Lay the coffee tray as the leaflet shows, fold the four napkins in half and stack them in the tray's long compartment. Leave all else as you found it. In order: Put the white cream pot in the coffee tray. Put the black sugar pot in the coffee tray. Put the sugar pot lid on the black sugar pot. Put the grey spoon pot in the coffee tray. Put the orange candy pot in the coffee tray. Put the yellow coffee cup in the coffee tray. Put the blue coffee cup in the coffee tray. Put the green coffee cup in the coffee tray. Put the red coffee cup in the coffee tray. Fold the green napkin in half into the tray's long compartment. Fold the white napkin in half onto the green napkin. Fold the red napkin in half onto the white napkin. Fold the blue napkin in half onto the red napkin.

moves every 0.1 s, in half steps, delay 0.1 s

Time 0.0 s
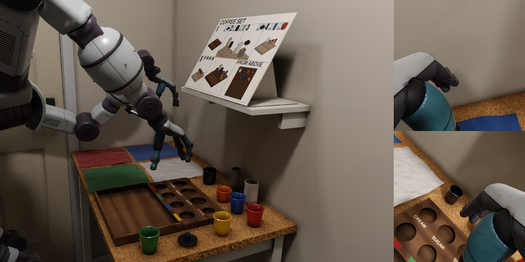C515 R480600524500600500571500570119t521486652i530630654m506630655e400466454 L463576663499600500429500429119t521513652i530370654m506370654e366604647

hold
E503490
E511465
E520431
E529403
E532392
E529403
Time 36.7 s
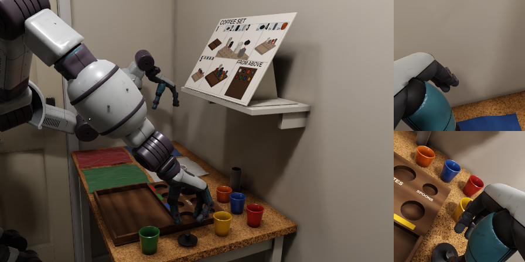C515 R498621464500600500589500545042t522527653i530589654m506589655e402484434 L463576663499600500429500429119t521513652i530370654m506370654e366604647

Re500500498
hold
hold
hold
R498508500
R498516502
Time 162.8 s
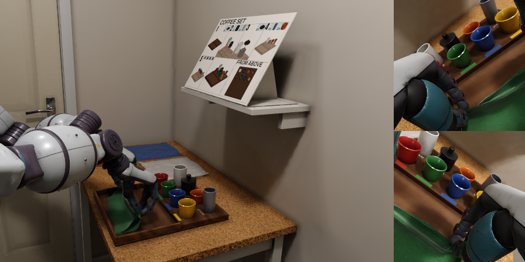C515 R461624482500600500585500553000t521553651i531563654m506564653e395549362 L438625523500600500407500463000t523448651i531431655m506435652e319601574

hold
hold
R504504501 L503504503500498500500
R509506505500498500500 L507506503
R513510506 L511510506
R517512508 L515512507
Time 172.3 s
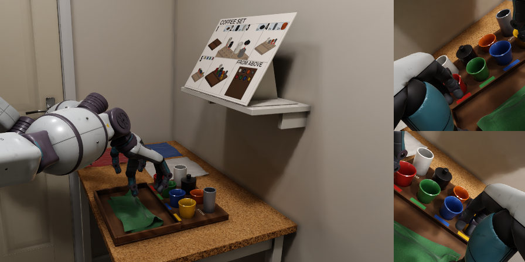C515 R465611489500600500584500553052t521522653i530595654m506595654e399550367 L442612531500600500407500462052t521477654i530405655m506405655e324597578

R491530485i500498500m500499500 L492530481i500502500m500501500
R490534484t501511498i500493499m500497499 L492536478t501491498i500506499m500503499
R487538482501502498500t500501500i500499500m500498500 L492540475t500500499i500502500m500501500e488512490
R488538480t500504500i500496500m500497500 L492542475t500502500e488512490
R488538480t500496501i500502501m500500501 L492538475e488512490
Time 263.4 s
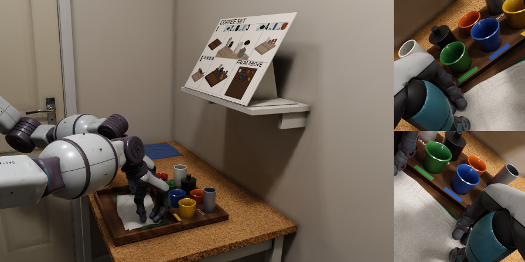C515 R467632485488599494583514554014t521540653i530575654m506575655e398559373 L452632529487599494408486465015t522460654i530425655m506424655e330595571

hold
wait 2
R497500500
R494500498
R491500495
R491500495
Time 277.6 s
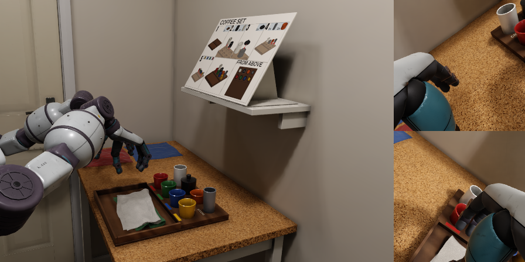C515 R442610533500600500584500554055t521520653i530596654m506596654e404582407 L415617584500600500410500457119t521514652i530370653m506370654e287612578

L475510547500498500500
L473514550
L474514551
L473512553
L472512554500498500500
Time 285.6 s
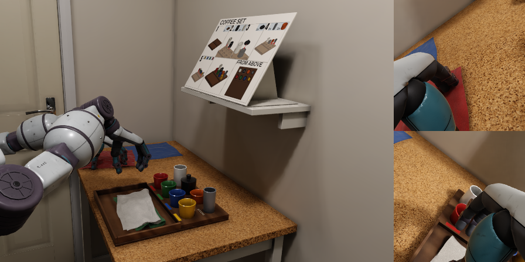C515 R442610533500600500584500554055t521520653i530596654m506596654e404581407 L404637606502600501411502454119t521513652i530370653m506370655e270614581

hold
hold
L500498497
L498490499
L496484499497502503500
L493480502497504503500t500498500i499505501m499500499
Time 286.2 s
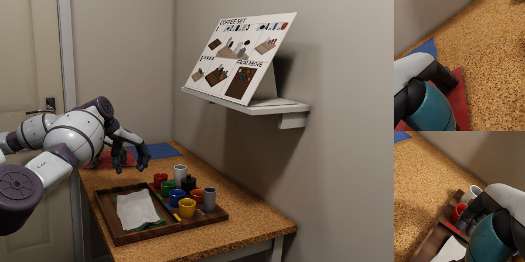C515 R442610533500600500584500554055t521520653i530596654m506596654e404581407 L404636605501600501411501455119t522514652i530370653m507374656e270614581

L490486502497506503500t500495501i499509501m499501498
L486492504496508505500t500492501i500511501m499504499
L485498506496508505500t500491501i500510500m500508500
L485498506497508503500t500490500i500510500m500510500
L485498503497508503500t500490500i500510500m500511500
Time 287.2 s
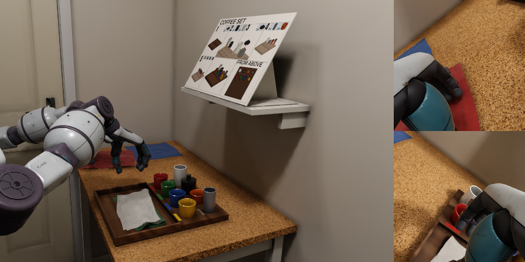C515 R442610533500600500584500554055t521520653i530596654m506596654e404581407 L397633607495600497406494467068t521487653i530401655m506398655e266610589

L486498504498508506500t500497500m500504500
L485500503496508505500t500498500
L487506503497506503500t500497500i500504500m500503500
L490510502499504502500t499500500i500501500m500501500
L494514501499504502500t500499500
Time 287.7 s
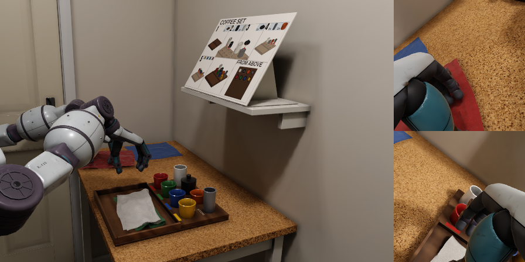C515 R442610533500600500584500554055t521520653i530596654m506596654e404581407 L394633608491600496404490473057t522481653i530404655m506404655e265609592

L497516500
L498518499i500499500
L498516499
hold
Lm500499500
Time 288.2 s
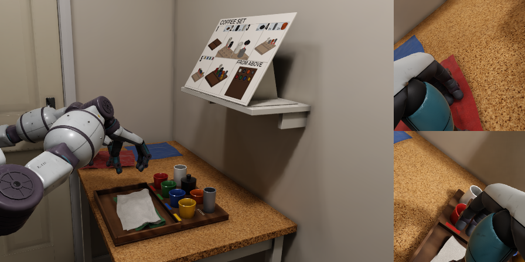C515 R442610533500600500584500554055t521520653i530596654m506596654e404581407 L393636608491599495404490475055t521480653i530405655m506404654e264609591

hold
hold
L501508496i501499500
L505508491499498502500
L510508485499496502500
L513506477i501498500m500498501
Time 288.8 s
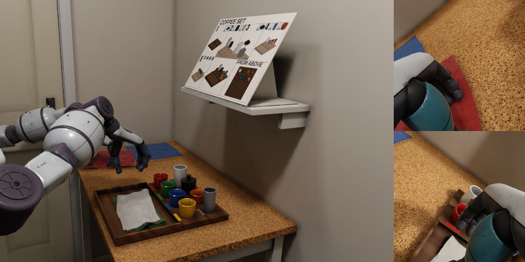C515 R442610533500600500584500554055t521520653i530596654m506596654e404581407 L393636607492600495404491473055t521480653i529405654m506405654e264610590

L517506473500498503500
L520506469500498503500i501497500
L521506468499496502500
L520508469499496502500i500497501m500497501
L521508468499496502500
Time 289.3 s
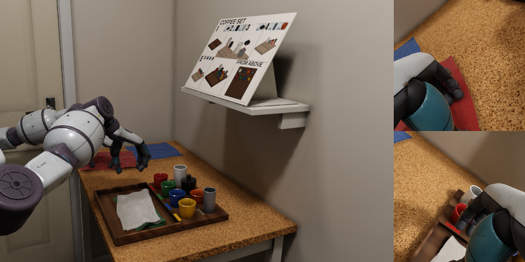C515 R442610533500600500584500554055t521520653i530596654m506596654e404581407 L397636601491600496405491470055t521480653i530404654m505405654e268611587

L521508468499496502500
L521508468m501497501
L521508468500498503500m501497501
L522508466500496503500
L522508466
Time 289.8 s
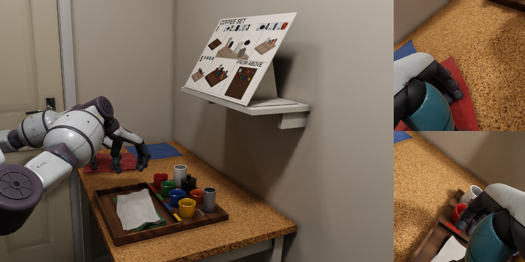C515 R442610533500600500584500554055t521520653i530596654m506596654e404581407 L402636595492600496406491466056t521480653i529404655m506404654e273613582

L521510468497496503500i502497500
L521510468
L521510468497496503500i502496500
L520510465499498502500
L520510465499498502500
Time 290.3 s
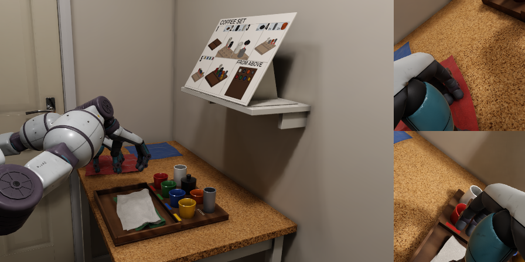C515 R442610533500600500584500554055t521520653i530596654m506596654e404581407 L407636588492600496408491462056t521480653i530403654m506404654e279614577

L519510467499498502500i500498501
L522510466497496503500
L521510468499496504500
L522510466e523500488
L520510465497498503500m501498501e519494508
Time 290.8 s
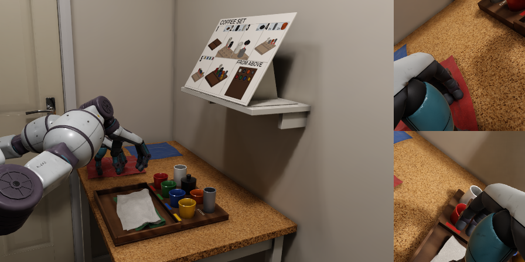C515 R442610533500600500584500554055t521520653i530596654m506596654e404581407 L411636581492600496410491458057t521480653i529404655m506403655e284615573

L522510466497498503500e518488522
L520512469497496503500i502498500e519490515
L518512471e518494507
L517510473497498503500e518494507
L513510477e514492514
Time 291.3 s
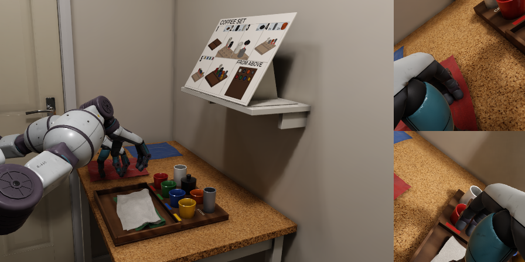C515 R442610533500600500584500554055t521520653i530596654m506596654e404582407 L416636575492600496411491455056t521480653i530404655m506403655e288613576

L511510480497500503500m500498501e510490516
hold
hold
hold
L500504497i500499501
R500502503 L499496502
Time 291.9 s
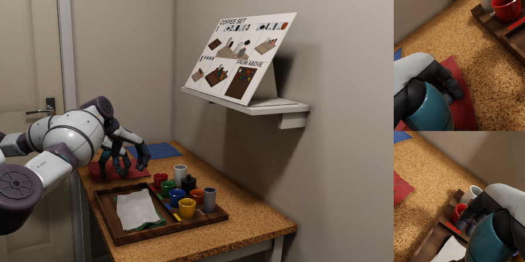C515 R442610533500600500584500554055t521520653i530596654m506596654e404581407 L417636572492600496412491454057t521480653i530403655m505403655e289612579

R499502507 L498484509499502502500m501499500
R496502515 L495476519
R490506528500502500500 L491474537501504498500i500501499m500501499
R483512543 L485484550500504497500
R480516556e503520557 L485490563501506496500m499501500
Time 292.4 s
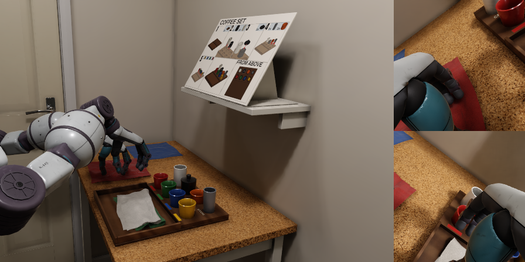C515 R442611536500600501585500553055t521520653i530596654m506596654e404583410 L416632576491600496411491455057t521480653i530403655m506402655e289611581

R481516562499500502500 L486492568501506496500
R480518563 L487494570501506496500m500501500
R478518562500502500500 L487492570501506496500
R478518562500502500500 L486494568502506494500
R477518564 L485492570502506494500
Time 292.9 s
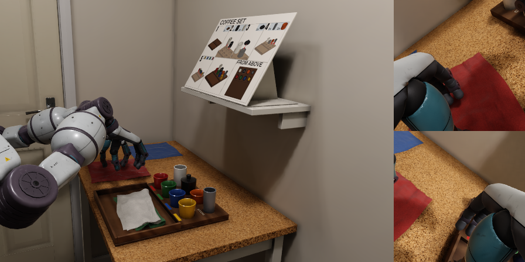C515 R436615552499600500585501552055t521520653i530596654m506596654e403589428 L413629594495600498408495461056t521480653i530403655m506404655e281607592

R477520564 L483496566501506496500
R475526562e491514559 L481498565501504496500e470480537
R476530558e490512554 L479502558501502498500e469482532
R474536554e485514550 L478504549
R473536550e482518545 L479508542
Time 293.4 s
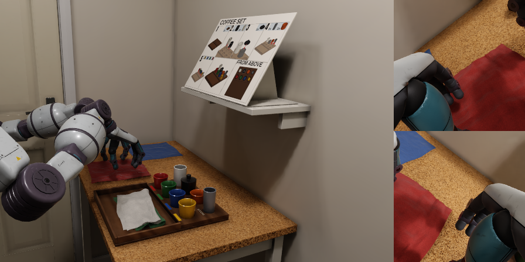C515 R430621568499600500585501552055t521520653i530596654m506596654e401593442 L408629610498600499407498464056t521480653i530403655m506404655e273603600

R475534544500500500500e483516540 L480508538
R481526536e486512533 L482506532
R483522530e489508527 L487504526
R488518521 L489504520
R490512515 L493502515
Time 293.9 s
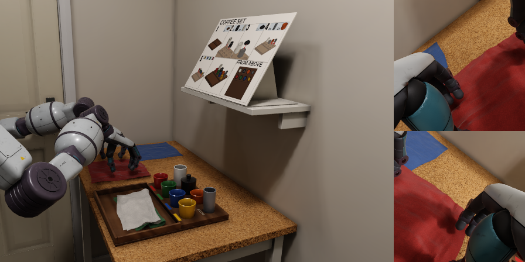C515 R425628577499600499585501552055t521520653i530596654m506596654e397596451 L404630618498600499407498464056t521480653i530403655m506404655e269601603

R497506507
hold
hold
hold
R501508498500502500500 L500506500500502500500
R501514498 L502514501
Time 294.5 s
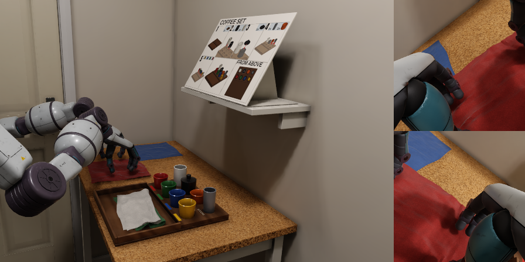C515 R424629579499600500585501552055t521520653i530596654m506596654e397597451 L403630620498600499407498464056t521480653i530403655m506404655e269601603

R501518498500502500500 L503520503500502500500
R500518500 L504518501
R500518500500502500500 L504516501500502500500
R500516500 L502516501
R501512498 L502514501
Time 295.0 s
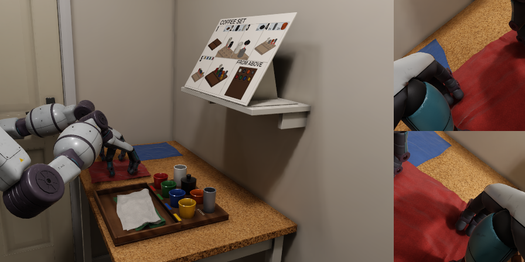C515 R425634579499600500586501550055t521520653i530596654m506596654e395598451 L404635620498600499406498465056t521480653i530403655m506404655e269602603

R501512498 L500512500
R500512500 L500510500
R500512500 L500510500
R500510500 L500510500
R498510499 L500510500
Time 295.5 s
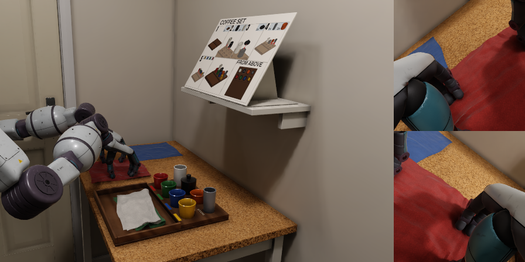C515 R425636579499600500586501550055t521520653i530596654m506596654e395598451 L404637620498600499406498466056t521480653i530403654m506404654e268602602

R498510499
Ri500500501 L500510500i499500500
hold
Rm500500501 Lm500499501
hold
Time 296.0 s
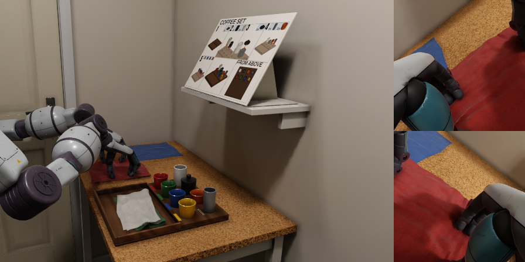C515 R425636579500600501586500550056t521520653i530596655m506596654e394599450 L404637620499600500406499466056t521480653i530404654m506404654e268602602

Rt501504500i500496500m500497500 Lt500497500i500503500m500503500
Rt501507500i500493500m500494500 Lt500493500i500507500m500506500
Rt500510500i500490500m500490500 Lt500490500i500510500m500510500
Rt500511500i500495500m500489500 Lt500488500i500512500m500512500
Rt500505499i500494499m500499499 Lt500498500i500504500m500502500
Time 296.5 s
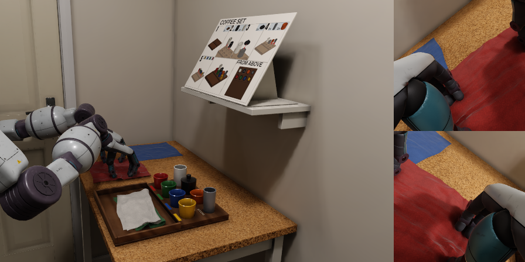C515 R425636579500600501587499550040t521529653i530594655m506587655e394599450 L405637620499600500406499466042t521473653i530408655m505413654e268602602

Rt501515496i500485497m500496498 Lt501489498i500509498m501502499
Rt502525493i500477495m501492497 Lt502479495i500518496m501506498
Rt502525493i500476495 Lt503471491i500523494m501510497
Ri500483496m500493499 Lt502477493i500518496m500508498
Rt501507498m500495499 Li500510498m500507499
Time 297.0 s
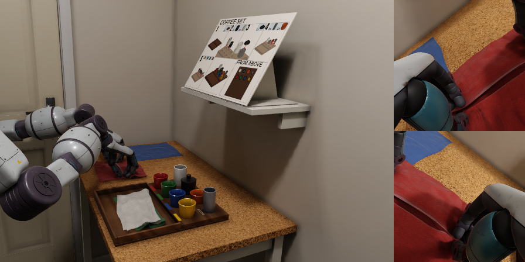C515 R425637579499600500586500550001t523554647i530573651m506579652e394599450 L405638620499600499406499466001t524446646i530428650m506421651e268603602

Rt500500501i500497500m500496500 Lt500498500i500503500
Rt499496502i500500501m500498501 Lt499502502i500501501m500502501
Rt499493503i500501502m500500502 Lt499506503i500499501
Rt499492503i500502502 Lt499508504i500498502m500500502
Rt499494503i500503502 Lt499507503
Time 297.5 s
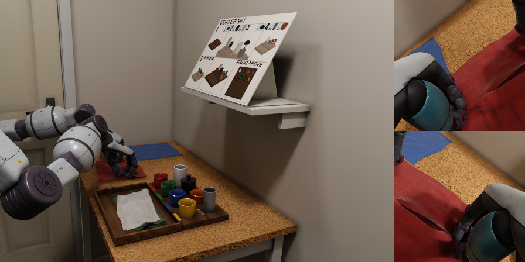C515 R425637579499600500586501550004t522549650i530572652m506576653e394599451 L404638620499600499406498466002t523449649i530428652m506425652e268602602

Rt500495502 Lt499512504i500493503m499497502
Lt499513503i500489502m499492502
Rt500497501i500503501m500499501 Lt500512502i500487502m499491502
Rt500497501 Lt500511502i500487502m500491502
Ri500503501 Lt500509501i500489502m500492502
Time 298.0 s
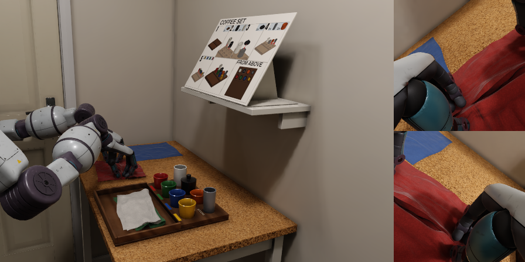C515 R425636578499600500586501550010t522544652i530573653m506576654e394599451 L404637620499600499406498466024t522463653i530420654m506419654e268602602

Rt500497501 Lt500507500
Lt500506500i501492501m500495501
Ri500503501 L500510503
Lt500498500
hold
R500508500500500500500 L502510501500500500500t500497500
R500508500503500497500 L502508501504500495500t500497500i500494502
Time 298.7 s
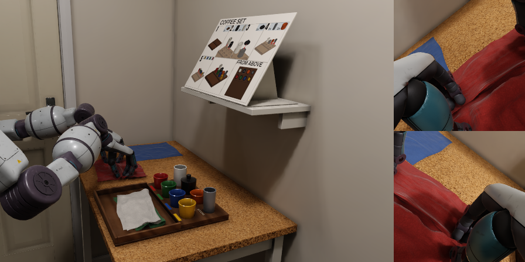C515 R425636578499600500586501550011t522543652i530574654m506576654e394599451 L404637620499600499406498466032t522469653i530416654m506416654e268602602

R499506502505500491500 L499508502505500491500t500496500m500498502
R497506500507500488500 L497506500506500487500i500497501
R497504500506500487500 L496506499507500485500t500499500i500498500m500499500
R500504500506500487500t500495501i500503500m500503500 L496506499508500486500i500502499m500500499
R500504500504500488500t500496501i500501500m500502500 L497508497507500488500t499498500i500504499m500501499
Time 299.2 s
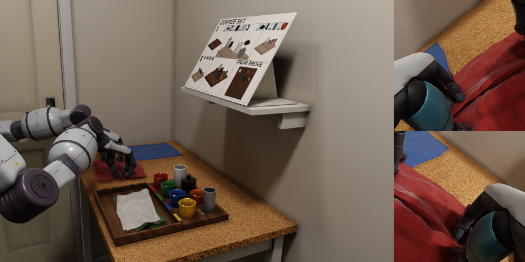C515 R424636579508600504586491550013t521543652i530577655m506575654e393600448 L404636620507600503406508466037t522469654i530411656m506413656e262604600

R498506499503500493500t500492500i500504500m500506500e499502489 L493508497505500491500t499502499i500500499m500498499
R494506498t500495500i500501500m500502500e499500492 L489510494t499501499i500501499m500500499
R493506497t500491501i500504500m500505500e498502493 L485510493t500506500i500496500m500496500
R489504494t500491502i500502500m500502500e495502493 L483506492t500507501i500499500m500499500
R489504494t501487502i500505500m500505500e495504493 L479506491t501512501i500496500m500496500
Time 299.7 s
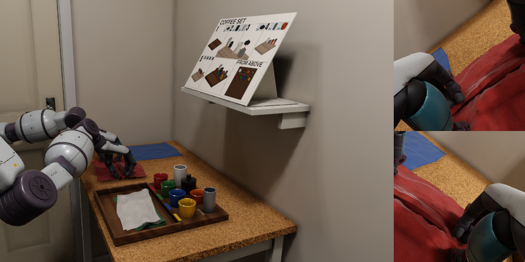C515 R424636579512599506585486550020t521540652i530580655m506580654e392600446 L402636619512599506407513466034t521466652i530412654m506412654e258605598

R488504493t501481501i500507500m500507500e495504493 L480506489t501518501i500494500m500494500
R487504494t501477501i500510500m500510500e497504495 L482506491t500520501i500493500m500493500
R488506496t500474500i500511500m500511500 L482508491t500520501
R489506494t500475500i500508500 L481508492t500517500
R489506494t500479499 L479510491t500515500
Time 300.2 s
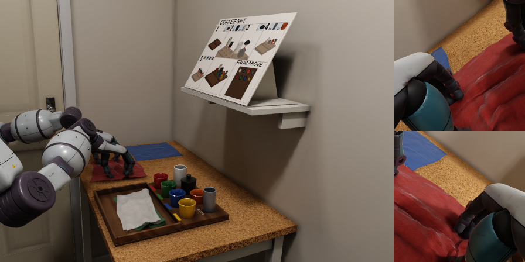C515 R421635577512599507585486550050t522523652i530593655m506594654e392601445 L398636616512599506407514466054t521478653i530404655m506404655e253605597

R488506493t500483500 L480510489
R487506494 L480510489
R488506496t500490501 L482510491t501511501
R490508497t500493501 L483510492
R493508497t500494501 Lt501510501
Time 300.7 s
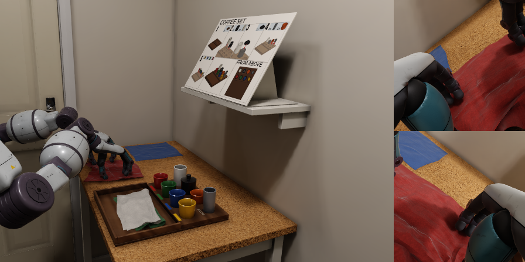C515 R419635576512599506586487550063t522512653i530596655m506596654e391601445 L394636614512599506407513466058t521482653i530404655m506404655e250605597

Rt500496500 L493510497t501509501
Rt500496500 Lt501509501
Rt500496500
Rt500497501 Lt501509501
Rt500497501
Rt500498501 Lt501508501
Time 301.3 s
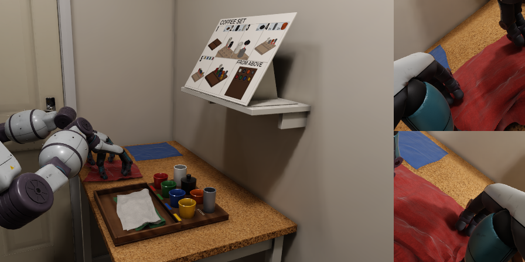C515 R418635576511599506586487550059t521516654i530596655m506596654e391601444 L393636614512599506407513466057t521481654i530404655m506404655e249605597

Rt500498500 L497510500
Rt500499500 L497504500t502508500
Rt500499500 L500496500501500498500
Rt500500501 L506490502
Rt500501500 L512486504t500500499
L517490508t499494500
Rt501501499 L518500507t499492500
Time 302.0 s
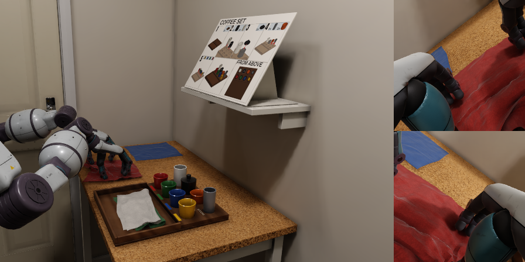C515 R418635576511599506586487550059t521517654i530596655m506596654e391602444 L394633614512599506407514466063t523487653i530404655m506404655e251605597

Rt501502499 L516510505t499494500
Rt501503500 L512516504
L507520503
Rt501504500 L504518501
Rt501504500 L500514500
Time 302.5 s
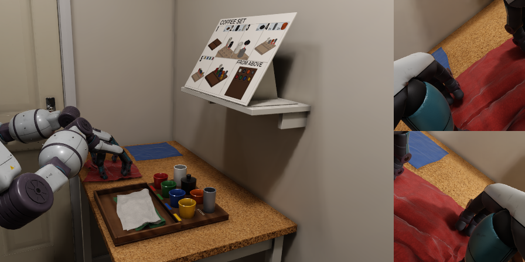C515 R418635576511599506586487550059t521517653i530596655m506596654e391602444 L397635616513599507407514466057t522481653i530404655m506404655e253605597

Rt501504500
Rt501504500
Rt501505500
hold
R506508502 L503510503
R507508503 L506510502
R512508504t501505500 L509510505
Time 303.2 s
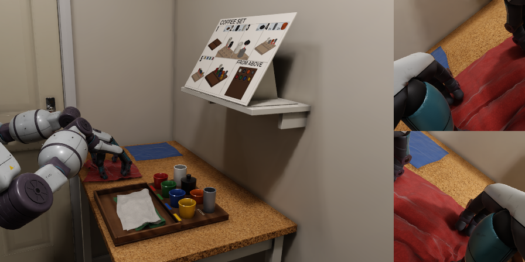C515 R418635576511599506585487550057t521518653i530596655m506596654e391602444 L398636615512599506407513466057t521481653i530404655m506404655e254605597

R512508504 L509510505
R513508506t501506500 L511512506t501497500
R513508506 L511512506
R513508506t500507499 L512512507t501494500
R513508506 L511512509t501491500
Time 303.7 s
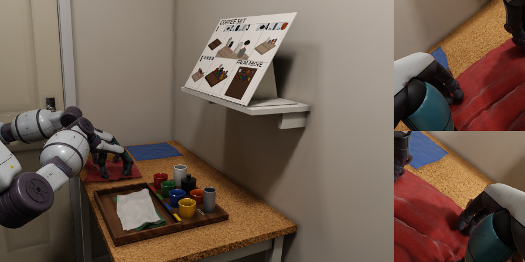C515 R420635577511599506585488550057t522518654i530596655m506596654e391601445 L399636616511599506407513466062t521486653i530404655m506404655e256605598

R515508507 L514512509t501489499
R515506507 L514512509t501487499
R513506506 L512512507t501486499
R512506504t500503500 L512510507t501487499
R510506503 Lt501488499
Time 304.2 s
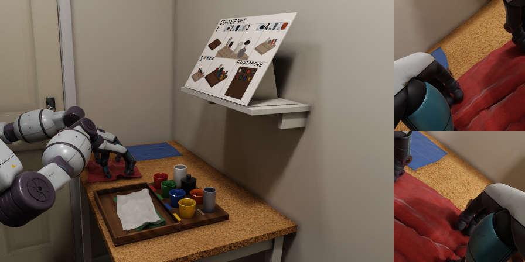C515 R422635578511599506585487550054t522522653i530596655m506596654e392601446 L401636617511599506407512466059t521483653i530404655m506404655e259605598

R509506502t500502500 Lt501490499
L503508503
hold
Rt499502500 Lt500497500
Lt500499501
Lt500500501
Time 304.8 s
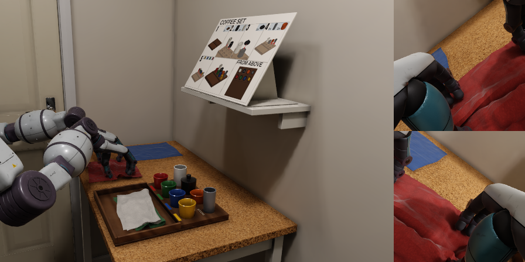C515 R423635578511599506586487550055t522521653i530596655m506596654e392601446 L402636618512599506407513466051t522475653i530404655m506404655e259605598

R504508501499502502500t499501500 L503510503499500502500t500501501
R504510501498500506500 L503512503496500505500
R506510502495500509500t499501501 L503512503495500509500t500502500
R507510501494500511500e511492509 L503512503495500509500t500503500
R506510502492500509500t499500501 L503512503497500507500t499504500
R504510501495500506500 L502512501498500506500t499505500
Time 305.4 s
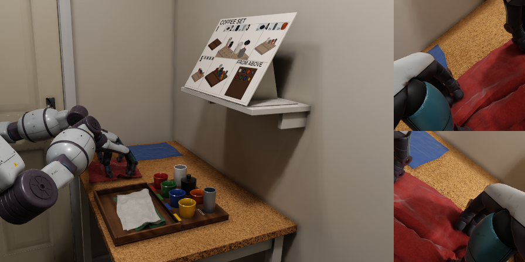C515 R423636578504600503586495550054t522521654i530596655m506596654e394599449 L403636618506600503406507466052t522476653i530404655m506404655e263604600

R503508500497500503500 L500510500497500503500t499505501
Rt499499499 L499510502499500502500t499506501
Lt499507501
Rt500503499i500498500m500499500 Lt499502500i500502500m500502500
R501506498t500505500i500495500m500495500 Lt499497500i500505500m500505500
